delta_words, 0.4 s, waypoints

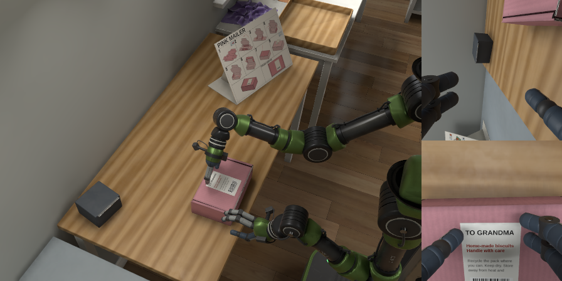R 4 1269 972, -11 99 2, 31 1 95, 60, tips 0 -39 146, 12 37 147, -12 41 147. L 68 1226 728, -88 31 35, 29 95 -12, 69, tips 0 44 145, 12 -42 147, -12 -43 147. Base. Camera 2156, 0 75 67, 100 0 0

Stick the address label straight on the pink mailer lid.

R right 45 up 45 away 80 tipaway 5 ccw 1 tipleft 8 open 10t500494500i500506500m500503500 L right 1 up 1 tipaway 0 open 1t500501500i500500500m500500500 B500500500
